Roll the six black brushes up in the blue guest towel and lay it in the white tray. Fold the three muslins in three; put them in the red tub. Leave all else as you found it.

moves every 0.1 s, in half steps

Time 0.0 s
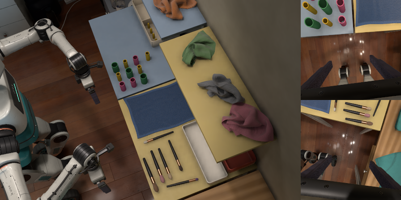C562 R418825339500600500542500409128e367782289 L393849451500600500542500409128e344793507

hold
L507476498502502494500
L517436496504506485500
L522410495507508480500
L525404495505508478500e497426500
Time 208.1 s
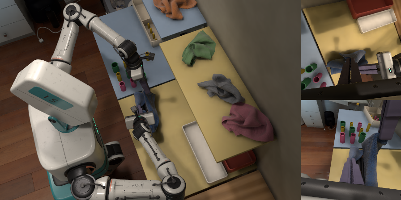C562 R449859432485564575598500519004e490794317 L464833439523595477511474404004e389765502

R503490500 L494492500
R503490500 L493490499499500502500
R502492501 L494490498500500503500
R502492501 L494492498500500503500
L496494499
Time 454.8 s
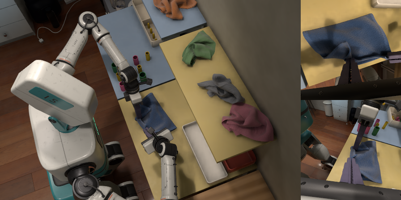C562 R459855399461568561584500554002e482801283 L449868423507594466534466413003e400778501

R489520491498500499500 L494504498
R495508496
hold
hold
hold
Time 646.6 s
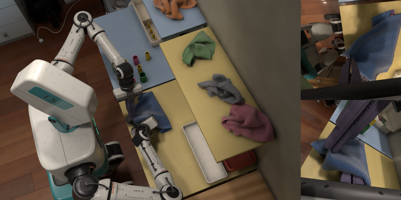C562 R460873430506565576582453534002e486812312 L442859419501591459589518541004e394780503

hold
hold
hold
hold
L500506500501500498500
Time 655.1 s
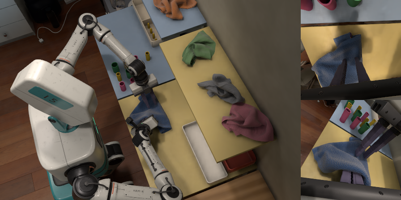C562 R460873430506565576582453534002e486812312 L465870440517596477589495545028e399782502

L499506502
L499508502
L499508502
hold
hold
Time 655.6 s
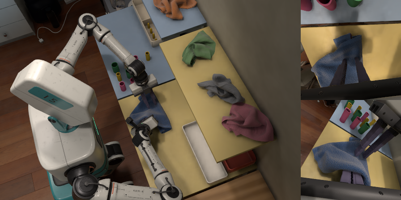C562 R460873430506565576582453534002e486812312 L465871441517596477589495545028e399782502

hold
hold
L500504500502500501496
hold
hold
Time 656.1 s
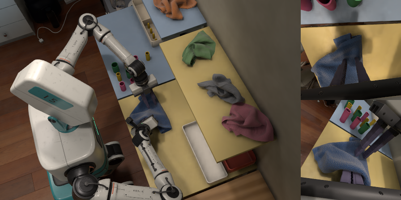C562 R460873430506565576582453534002e486812312 L465871441517596478589494545024e399782502

hold
L500504500499500502495
hold
L497506500
L497506500500500500497
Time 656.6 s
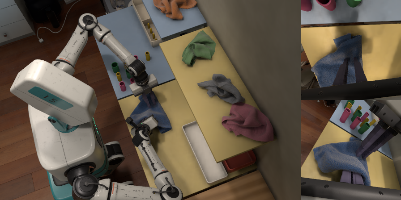C562 R460873430506565576582453534002e486812312 L465872441517596478589495545019e399782502

L498504499500500500496
L497504497
hold
hold
L498506499499500502496
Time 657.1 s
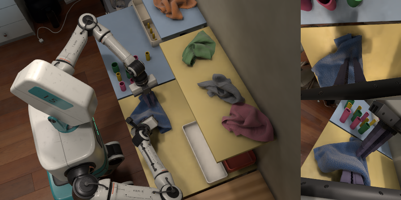C562 R460873430506565576582453534002e486812312 L465871441518596478589494545016e399782502

hold
hold
L500504500500500503497
L498504499500500503497
L500504500500500500500
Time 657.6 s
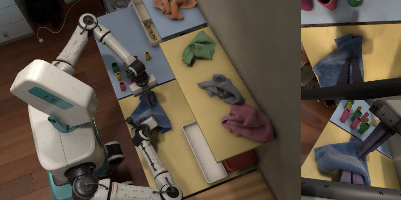C562 R460873430506564576582453534002e486812312 L464872441516596477589495545008e399783502

hold
hold
hold
L500504500500500500497
hold
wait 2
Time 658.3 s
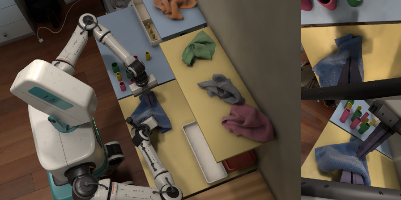C562 R460873430506564576582453534002e486812312 L464872441517596478589495545004e399783502

hold
L500504500500500500495
hold
hold
hold
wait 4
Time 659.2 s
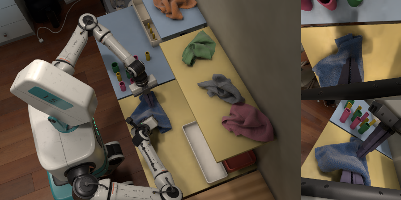C562 R460873430506564576582453534002e486812312 L464872441517596478589495545004e399783502

R499500492
R496500480
R492500475
R492500475
R496500471
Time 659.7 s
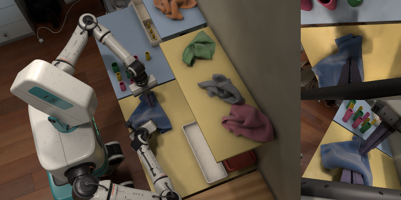C562 R459873425506565576582453534002e486812308 L464872441517596477589495545004e399783502

R496498468
R499498465
R500500463499500502500 L499504502
R500500460499500504500
R501498456499500504500
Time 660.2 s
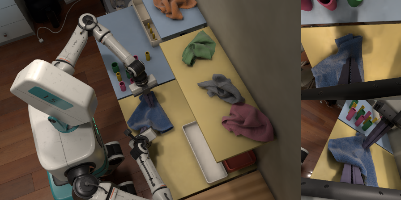C562 R458873414505565576583455534002e484811297 L464872441517596477589494545004e399783502

R505498454497500503500
R506496456498500506500
R509496455496500507500e495462459 L500504500
R515496455496498507507
R520490454492500509500
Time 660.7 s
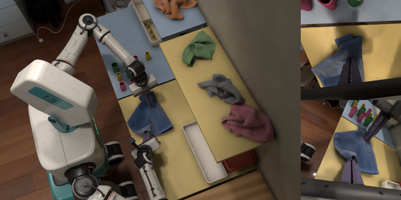C562 R461872401501567574585460535002e482803285 L464872441517596477589495545004e399783502

R523484454488500511516
R521480460485500511500
R522476468482500511520
R519472487481500513500e511420525
R518468507483500514518e513434534
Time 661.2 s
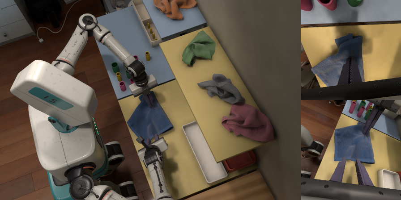C562 R467865394493577564589475539043e483782283 L464872441517596478589494545004e399783502

R520466522484500515500e514444546
R528464532484502515515e514456551
R529468537486500514500e513472553
R523476538487500512510e514492549
R519486537489500509500e512498547
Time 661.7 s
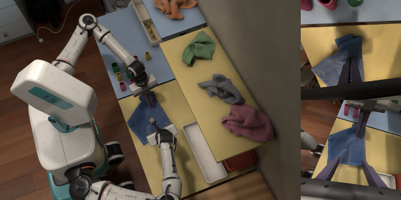C562 R474856403483583553591492541076e486773296 L464872441517596477589494545004e399783502

R513494534492500506508
R509498536493498505500
R506502534493498505505
R504504535495500503500
R501504535496500502504
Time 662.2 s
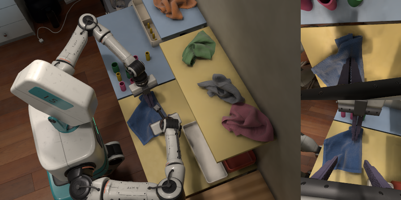C562 R476856413479586547590498543093e489774309 L464872441517596478589495545004e399783502

R500504534497500503500
R500506531499500502503
R498506530497500500500
R496506526
R499504517
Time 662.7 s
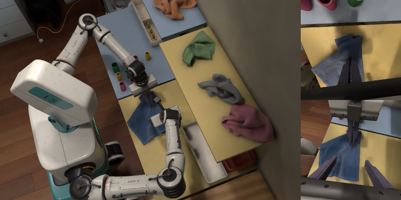C562 R475858420478587545590501543096e490775319 L464872441517596477589494545004e399783502

hold
hold
hold
R499506504
R496512507500498500500e500500513
R494516510
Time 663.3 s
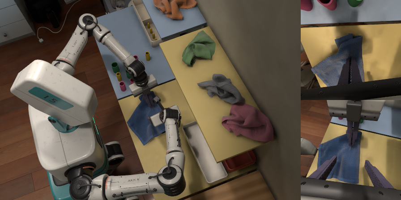C562 R475860422478587545590500544096e490776320 L464872441517596477589495545004e399783502

R494518513500498500500
R494522513
R495524512500498500503
R497526510
R498528509
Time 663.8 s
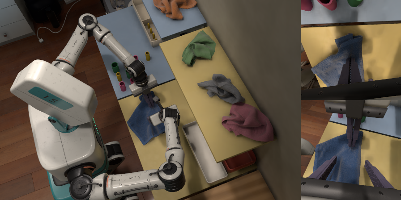C562 R473866425477587544589501545098e490779325 L464872441517596477589495545004e399783502

R498530506
R499528504499500502500
R500526503
R500524503499500504500
R499522502
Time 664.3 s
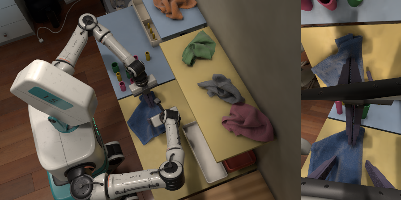C562 R473873426475586544589503545099e490785327 L464872441517596477589495545004e399783502

R502516501499500502500e499506504
R502510501e499500507
Re499496504
Le505496497
hold
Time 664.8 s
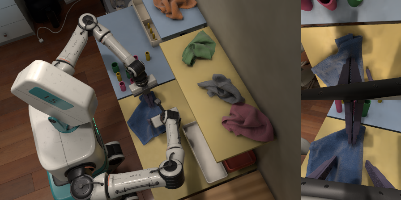C562 R473875426475587543589503545099e490786329 L464872441517596477589495545004e399783502

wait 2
R500500500
R500500500500500500493
hold
R500500500
hold
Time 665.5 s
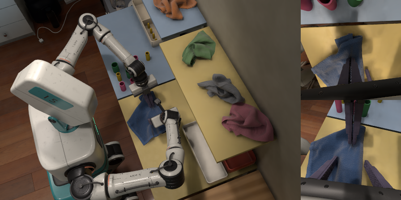C562 R473875426475587543589503545092e490785329 L464872441517596477589495545004e399782502

R500500500500502500493
hold
hold
hold
R500500500500498500494
